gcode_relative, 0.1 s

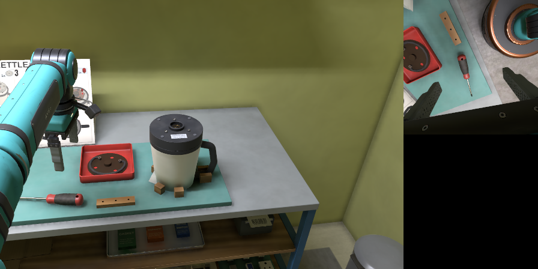R 404 -200 229, 0 0 -100, -81 58 0, 110. Base. Camera -412 10 811, 67 -51 -54, -57 -82 7

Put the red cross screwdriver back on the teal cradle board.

M2
